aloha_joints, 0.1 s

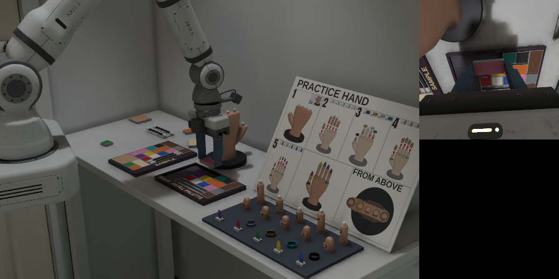R joints -4 41 117 0 22 -14, 523 30 58, 0 0 -100, 31 -95 0, 55. Torso joints 522. Base. Camera -34 -1532 737, 31 88 -35, 94 -35 -4
[-0.065, 0.712, 2.044, -0.003, 0.388, -0.248, 0.50, 0.522, 0.000, 0.000, 0.000]

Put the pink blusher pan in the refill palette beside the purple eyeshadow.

[-0.062, 0.755, 2.040, 0.013, 0.340, -0.257, 0.48, 0.522, 0.000, 0.000, 0.000]
